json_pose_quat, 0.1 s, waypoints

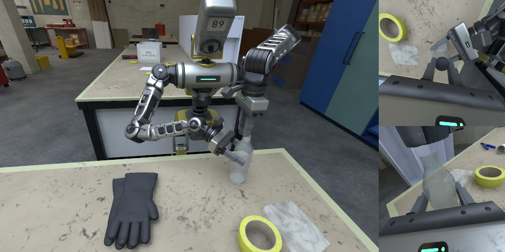R 496 53 116, 66 71 -26, 73 -68 0, 63. L 492 31 223, 0 0 -100, -100 0 0, 28. Camera 953 -222 523, -85 14 -51, 14 99 3
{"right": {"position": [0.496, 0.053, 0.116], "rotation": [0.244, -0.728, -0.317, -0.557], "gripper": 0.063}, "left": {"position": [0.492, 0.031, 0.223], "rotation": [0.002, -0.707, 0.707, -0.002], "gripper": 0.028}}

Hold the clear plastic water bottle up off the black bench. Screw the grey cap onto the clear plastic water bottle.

{"right": {"position": [0.496, 0.052, 0.115], "rotation": [0.240, -0.731, -0.314, -0.556], "gripper": 0.058}, "left": {"rotation": [0.001, -0.704, 0.710, -0.002], "gripper": 0.019}}
